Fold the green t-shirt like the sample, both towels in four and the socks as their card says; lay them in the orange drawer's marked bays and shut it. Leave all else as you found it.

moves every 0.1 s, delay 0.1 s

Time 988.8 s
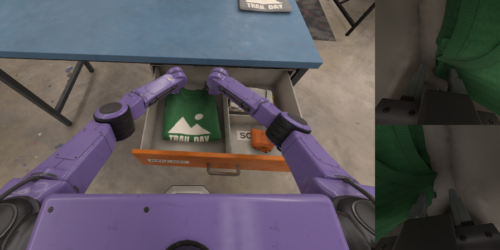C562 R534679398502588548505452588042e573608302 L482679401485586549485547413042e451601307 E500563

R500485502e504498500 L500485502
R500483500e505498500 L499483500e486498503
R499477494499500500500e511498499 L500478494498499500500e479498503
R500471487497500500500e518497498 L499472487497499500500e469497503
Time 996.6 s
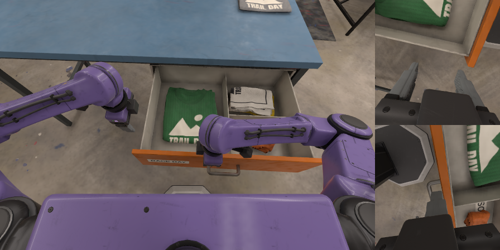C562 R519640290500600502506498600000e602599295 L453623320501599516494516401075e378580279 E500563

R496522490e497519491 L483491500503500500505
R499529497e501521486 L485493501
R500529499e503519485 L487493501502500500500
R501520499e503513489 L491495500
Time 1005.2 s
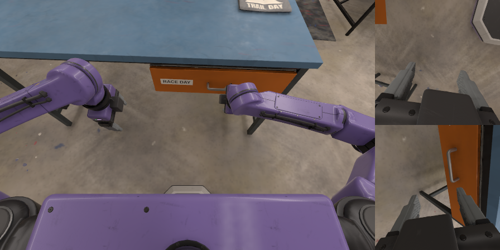C562 R542635348503582557505443582070e618587285 L445619321501598520494520402080e372576269 E500563

R523483461486500500500e521481476
R521484463486500500500e518483477
R515488473
hold
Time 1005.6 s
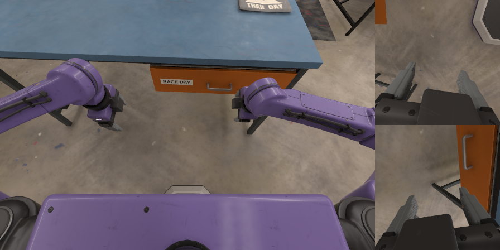C562 R549629334502590543505457590080e625581277 L445619321501598520494520402080e372576269 E500563

R502499496498500500500
hold
hold
hold
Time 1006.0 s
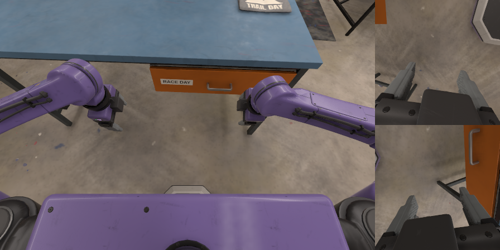C562 R551628331502592539505461592080e626580274 L445619321501598520494520402080e372576269 E500563

hold
hold
hold
hold
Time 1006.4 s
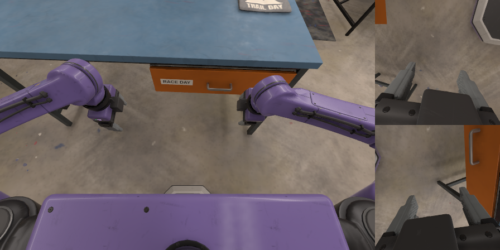C562 R551628331502592539505461592080e626580274 L445619321501598520494520402080e372576269 E500563

hold
hold
hold
hold
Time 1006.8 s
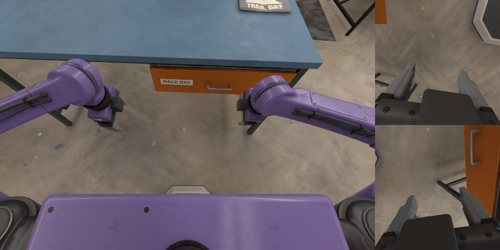C562 R551628331502592539505461592080e626580274 L445619321501598520494520402080e372576269 E500563

done
